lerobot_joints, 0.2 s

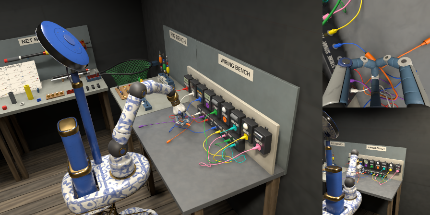R joints -15 28 16 94 -34 60 -86, 551 146 914, 24 -29 -93, -63 68 -38, 2, tips 0 -9 129, 9 2 133, -8 1 133. Torso joints 439. Base. Camera -95 -1289 1930, 28 83 -49, 92 -37 -10
{"j1.pos": -15.1, "j2.pos": 27.9, "j3.pos": 15.9, "j4.pos": 93.9, "j5.pos": -34.5, "j6.pos": 59.6, "j7.pos": -86.0, "grip.pos": 1, "thumb_x.pos": 0.0, "thumb_y.pos": -9.0, "thumb_z.pos": 129.2, "index_x.pos": 8.7, "index_y.pos": 1.7, "index_z.pos": 132.6, "middle_x.pos": -8.4, "middle_y.pos": 1.4, "middle_z.pos": 132.9, "t1.pos": 439.1, "forward.pos": 0.0, "left.pos": 0.0, "turn_left.pos": 0.0}

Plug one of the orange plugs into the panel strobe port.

{"j1.pos": -12.4, "j2.pos": 27.7, "j3.pos": 16.5, "j4.pos": 97.6, "j5.pos": -43.8, "j6.pos": 48.7, "j7.pos": -99.9, "grip.pos": 0, "thumb_x.pos": 0.0, "thumb_y.pos": -3.3, "thumb_z.pos": 126.0, "index_x.pos": -8.3, "index_y.pos": -5.4, "index_z.pos": 119.6, "middle_x.pos": 8.6, "middle_y.pos": -5.6, "middle_z.pos": 119.9, "t1.pos": 439.1, "forward.pos": 0.1, "left.pos": 0.0, "turn_left.pos": 0.0}
